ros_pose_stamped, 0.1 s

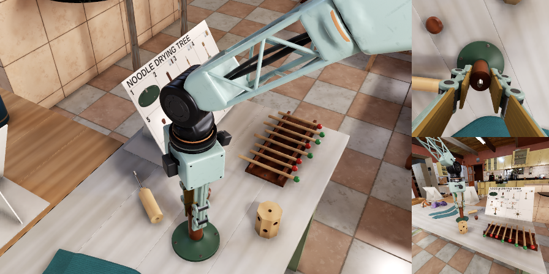R 960 -64 109, 1 0 -100, -84 55 -1, 32. Camera 653 400 856, 38 -63 -67, -86 -51 0
pose: {position: {x: 0.9603, y: -0.0645, z: 0.1087}, orientation: {x: -0.475, y: 0.880, z: -0.002, w: 0.002}}
gripper: {position: 0.0325}

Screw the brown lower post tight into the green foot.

pose: {position: {x: 0.9603, y: -0.0646, z: 0.1087}, orientation: {x: -0.311, y: 0.951, z: 0.002, w: 0.003}}
gripper: {position: 0.0189}
